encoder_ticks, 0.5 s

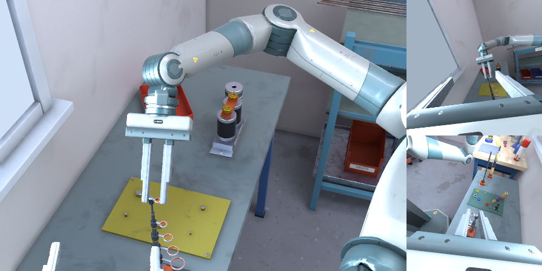R joints 102 12 -88 88 -47 61 -47, 517 186 306, -31 64 -71, 89 45 0, 25. L joints 21 61 49 118 -58 87 -18, 412 428 480, 60 -78 -17, -80 -58 -17, 128. Torso joints 612. Base. Camera 69 715 1097, 39 -63 -67, -85 -53 0
3211,2189,1042,3054,1513,2737,1511,25,2287,2745,2604,3391,1393,3033,1840,128,612,0,0,2048

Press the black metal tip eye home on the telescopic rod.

3220,2188,1048,3048,1520,2747,1514,38,2287,2744,2605,3392,1393,3033,1841,128,612,0,0,2048
